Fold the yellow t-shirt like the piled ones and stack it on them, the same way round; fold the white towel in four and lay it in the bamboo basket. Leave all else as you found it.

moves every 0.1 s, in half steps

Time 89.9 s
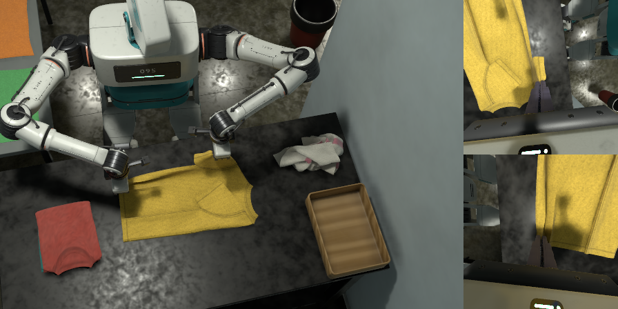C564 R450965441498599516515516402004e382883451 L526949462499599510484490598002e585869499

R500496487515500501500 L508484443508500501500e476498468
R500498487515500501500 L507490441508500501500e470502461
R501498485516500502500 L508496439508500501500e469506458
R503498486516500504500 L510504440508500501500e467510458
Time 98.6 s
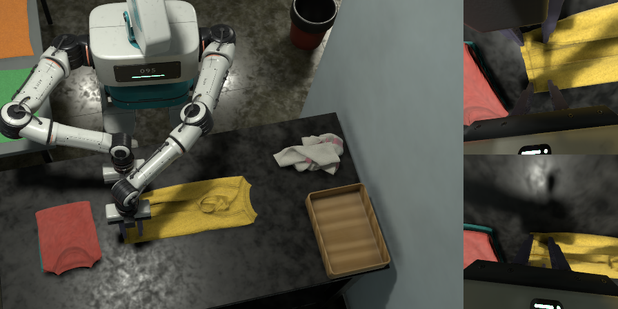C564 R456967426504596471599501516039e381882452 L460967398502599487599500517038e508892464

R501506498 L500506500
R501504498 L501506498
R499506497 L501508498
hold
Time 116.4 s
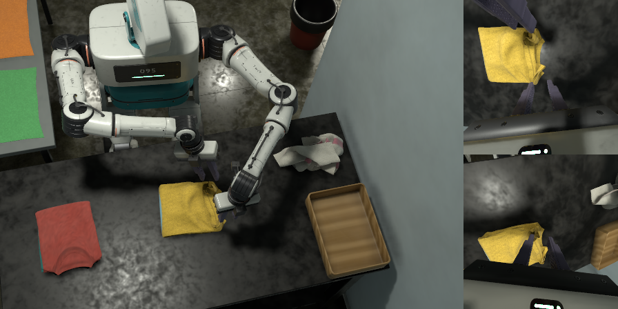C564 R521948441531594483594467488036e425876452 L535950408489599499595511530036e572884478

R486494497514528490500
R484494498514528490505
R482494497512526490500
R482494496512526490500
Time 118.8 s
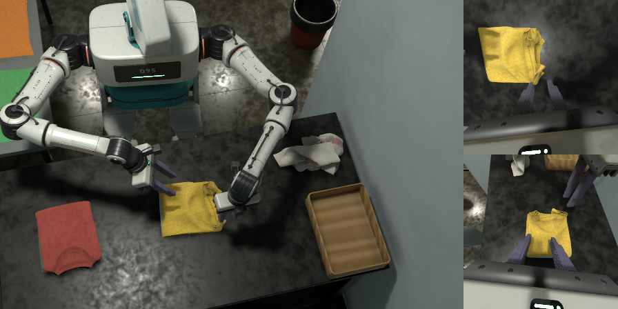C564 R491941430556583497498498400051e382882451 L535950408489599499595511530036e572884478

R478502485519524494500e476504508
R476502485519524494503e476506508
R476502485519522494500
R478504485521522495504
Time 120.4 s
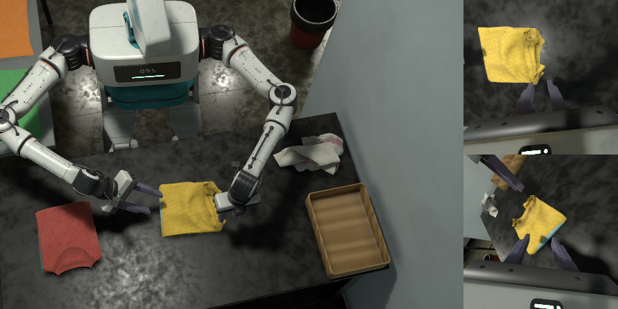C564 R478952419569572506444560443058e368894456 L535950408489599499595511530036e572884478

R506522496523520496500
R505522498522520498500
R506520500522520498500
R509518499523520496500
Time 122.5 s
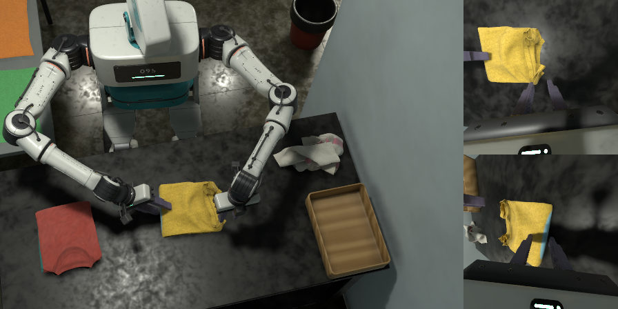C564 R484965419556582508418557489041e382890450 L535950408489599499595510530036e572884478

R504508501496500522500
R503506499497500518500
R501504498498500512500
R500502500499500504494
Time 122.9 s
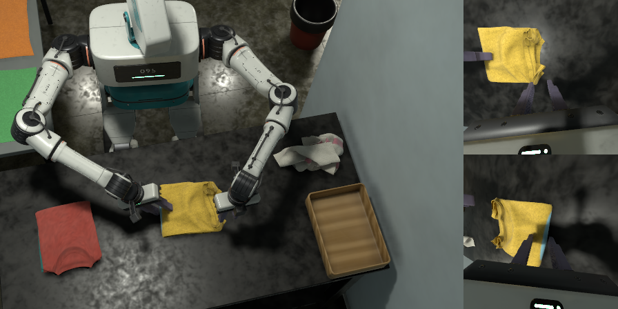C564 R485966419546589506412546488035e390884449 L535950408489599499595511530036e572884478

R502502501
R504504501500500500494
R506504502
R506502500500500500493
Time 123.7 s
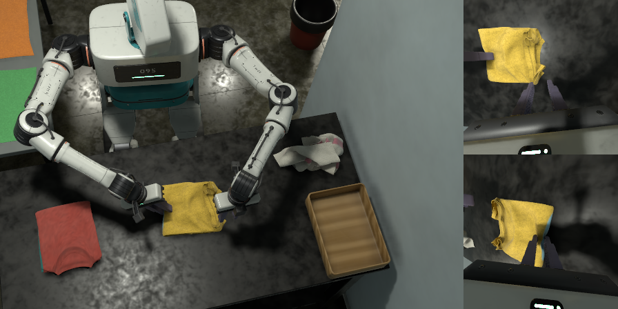C564 R487968419546589506412546488012e392885448 L535950408489599499595511530036e572884478

R504504501
R504502501500500500494
R504502500500500500494
R504504500
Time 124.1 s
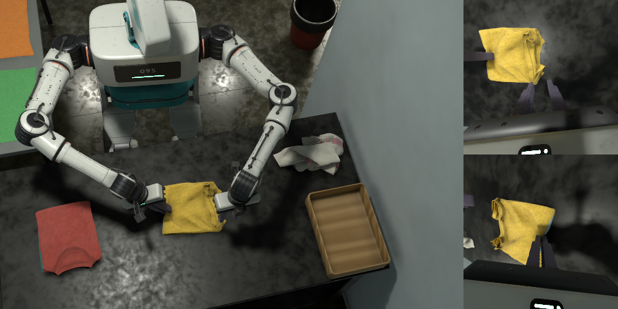C564 R488968419546589506412546488005e393885448 L535950408489599499595511530036e572884478

hold
hold
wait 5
R502486501
R504472501
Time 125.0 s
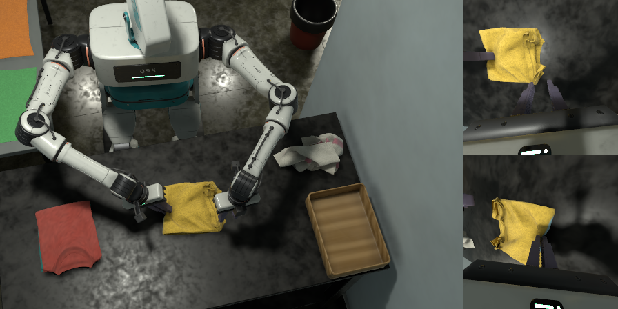C564 R488967420546589506412546488005e393885448 L535950408489599499595511530036e572884478

R506466502499500502500
R506462500
R506460500500500504500
R508460501500500506500
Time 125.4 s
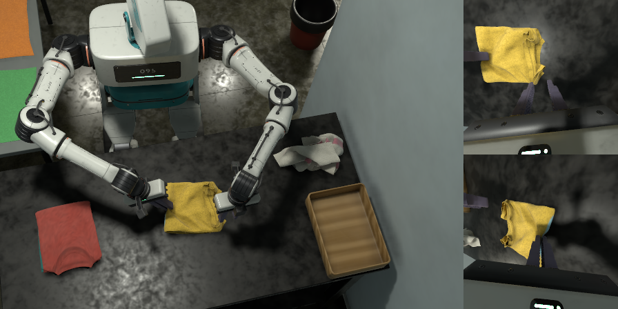C564 R489960420545589506412545488005e394880449 L535950408489599499595511530036e572884478

R508458501500500506500
R506454500498500506500
R506454502497500507500
R506452502499500508500
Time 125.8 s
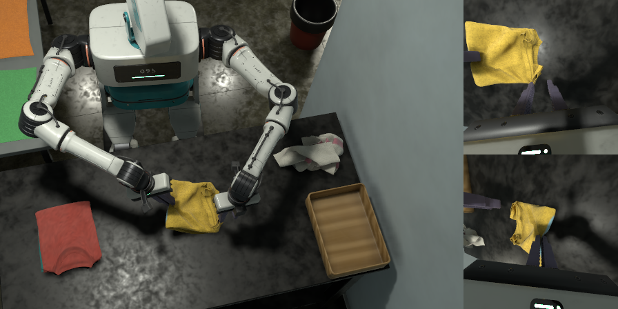C564 R490950420540591505409541488005e398874450 L535950408489599499595511530036e572884478

R504450500500500506500
R504448500500500506500
R504444500499500508500
R502444501499500508500
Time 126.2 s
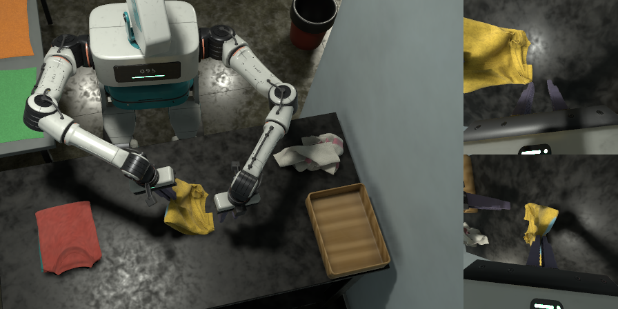C564 R492937420534594504407535488005e402868452 L535950408489599499595511530036e572884478

R500444500499500508500
R500442500499500508500
R496442500498500510500e527466519
R492440499498500510500
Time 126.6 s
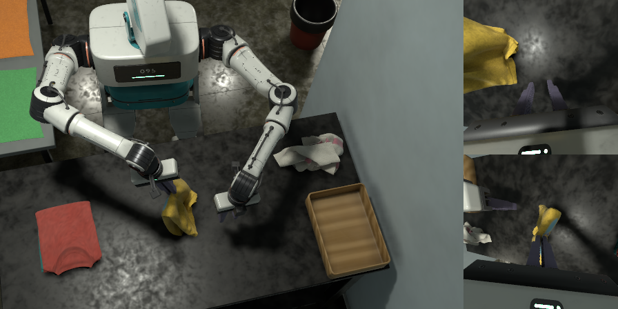C564 R491925420528596504405528488005e407862455 L535950408489599499595510530036e572884478

R490440498498500510500
R488440498498498510500
R482440496497494514500
R476440491497488514500
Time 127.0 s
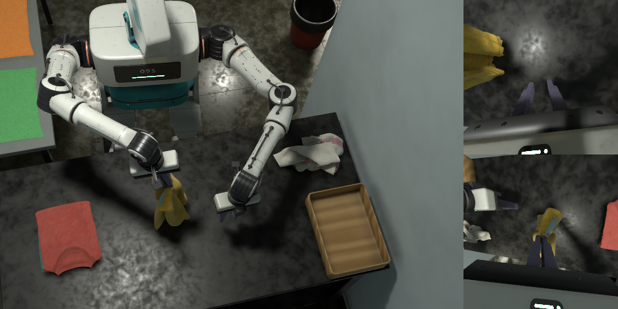C564 R488911419519598503403520485005e413856459 L535950408489599499595511530036e572885478

R467446486499482515500
R460454481496476516500
R456468480494472515500
R453480476494472515500
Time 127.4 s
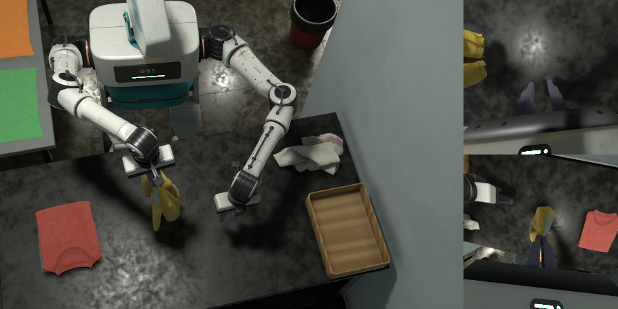C564 R480901416508600502406508468005e420855461 L535950408489599499595511530036e572884478

R449488470494472515500
R446490467495470513500
R444492466493470512500
R445494465491470512500
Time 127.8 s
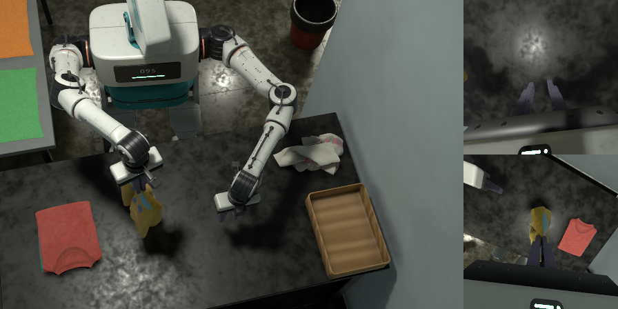C564 R468898409498600499415497448005e420855461 L535950408489599499595511530036e572885478

R449496464492468510500
R453496465492468510500
R455498466492470510500
R459498466490470509500
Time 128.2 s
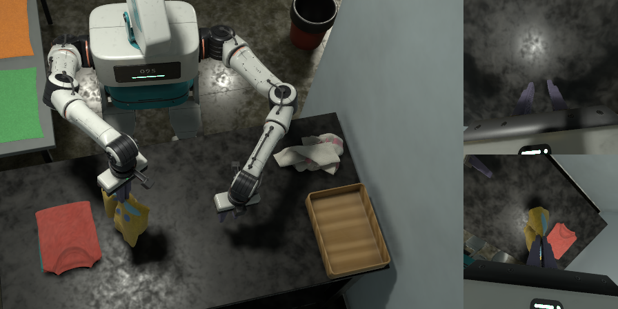C564 R457898401492599492430488429005e416855460 L535950408489599499595511530036e572885478

R462498465490470509500
R462498465491470507500
R464498465489470507500
R466498466489472507500
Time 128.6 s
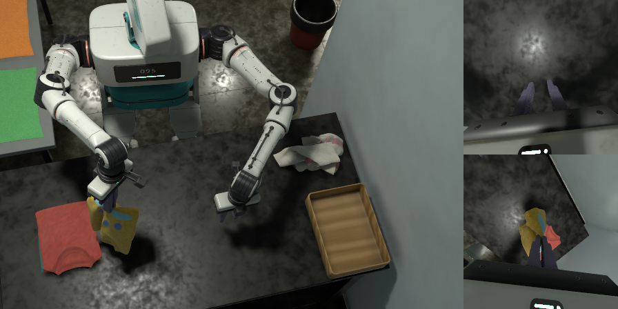C564 R449898393489598482449479416005e410855460 L535950408489599499595511530036e572885478

R466498466490472505500
R468500467490472505500
R467500468489472502500e457492506
R468500471489472502500
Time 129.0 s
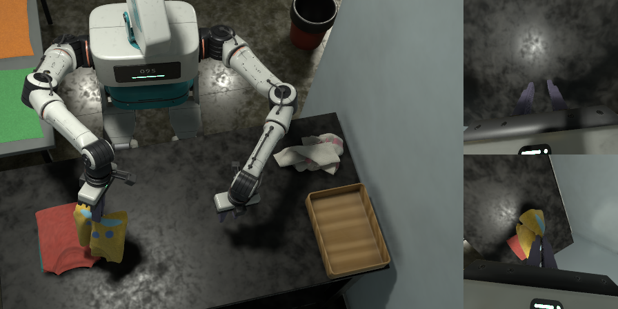C564 R441898386491595472469470410005e401854460 L535950408489599499595511530036e572884478

R470500472490474503500
R472502472490476503500
R472502472489476502500
R472500472489476500500
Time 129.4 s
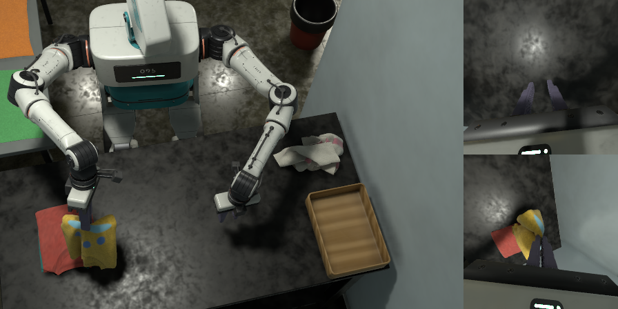C564 R435898380495593463488462408005e392855461 L535950408489599499595511530036e572884478

R474500473489476500500
R474502473489476500500
R476502474489478500500
R476502474490480498500
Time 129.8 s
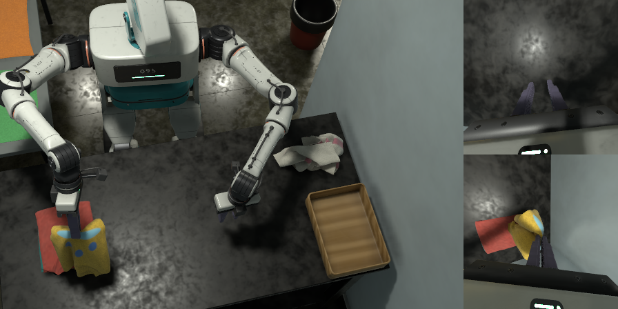C564 R429898374502589455505455411005e383858462 L535950408489599499595511530036e572884478

R477504476490482498500
R477504476490482498500
R479504477490484498500
R479506477490486498500
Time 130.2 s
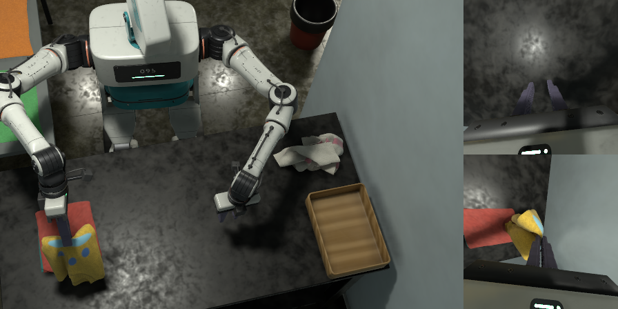C564 R424899368510586449516448416005e376861463 L535950408489599499595511530036e572884478

R481508478490486498500
R484506481490486498500
R490502488494492498500
hold
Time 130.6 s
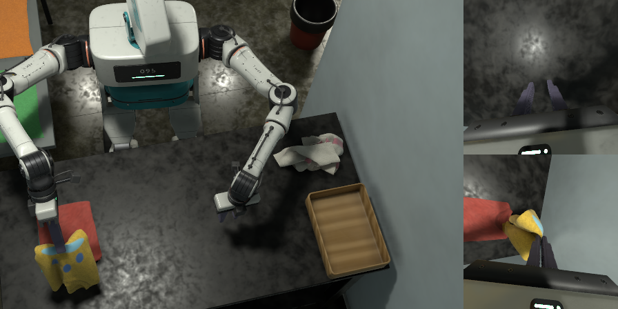C564 R420900364516582445523443421005e371865463 L535950408489599499595511530036e572884478

hold
hold
hold
hold
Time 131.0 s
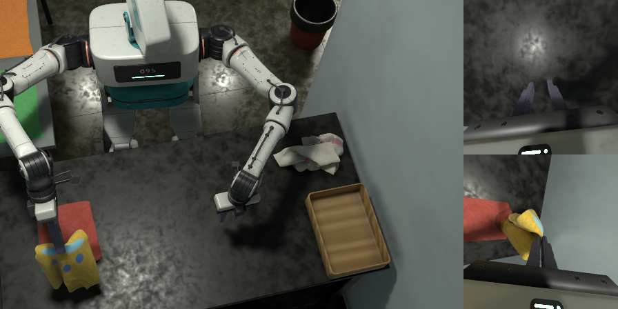C564 R420900364516582445522443421005e371865463 L535950408489599499595511530036e572884478

hold
hold
hold
hold
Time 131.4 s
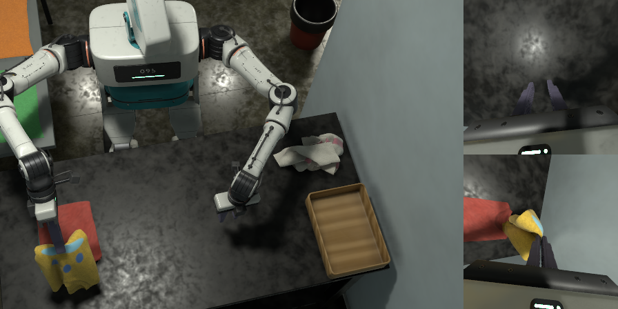C564 R420900364516582445522443421005e371865463 L535950408489599499595511530036e572884478

hold
hold
hold
hold
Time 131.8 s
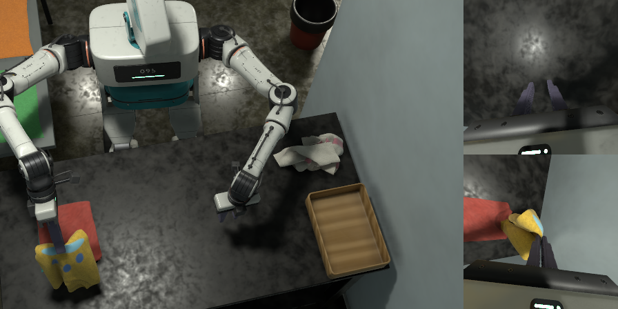C564 R420900364516582445522443421005e371865463 L535950408489599499595511530036e572884478

hold
hold
hold
hold
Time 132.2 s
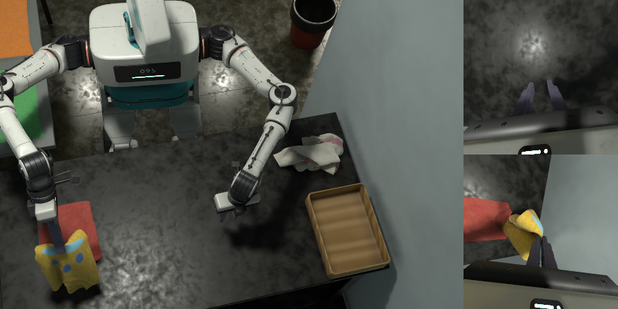C564 R420900364516582445522443421005e371865463 L535950408489599499595511530036e572884478

hold
hold
hold
hold
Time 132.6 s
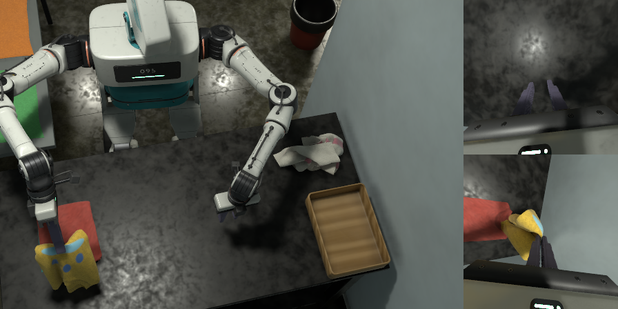C564 R420900364516582445522443421005e371865463 L535950408489599499595511530036e572884478

hold
hold
hold
hold
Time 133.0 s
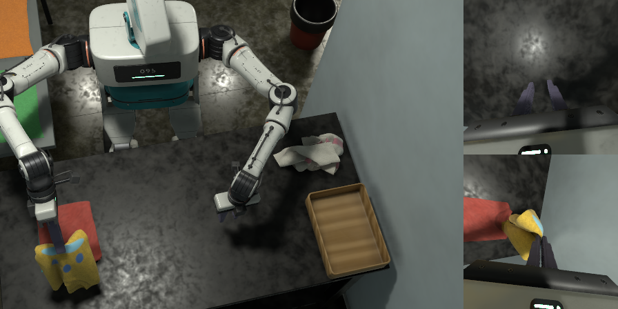C564 R420900364516582445522443421005e371865463 L535950408489599499595511530036e572884478

hold
hold
R513500516502500501500
R527500531504502501500
